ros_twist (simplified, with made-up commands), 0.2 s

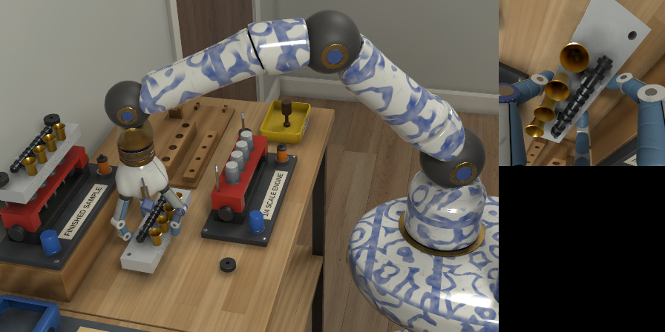R 564 204 51, 0 0 -100, 100 0 0, 66, tips 0 -46 147, 33 20 146, -33 20 146. Base. Camera 105 1057 872, 24 -77 -60, -96 -26 -5

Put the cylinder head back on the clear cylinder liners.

twist: {linear: {x: -0.016, y: -0.026, z: 0.184}, angular: {x: 0.00, y: 0.00, z: 0.00}}
gripper: {position: 0.050}
thumb: {thumb_x: 0.000, thumb_y: 0.000, thumb_z: 0.000}
index: {index_x: -0.025, index_y: 0.017, index_z: -0.006}
middle: {middle_x: 0.029, middle_y: 0.017, middle_z: -0.005}
cmd_vel: {linear: {x: 0.000, y: 0.000}, angular: {z: 0.00}}
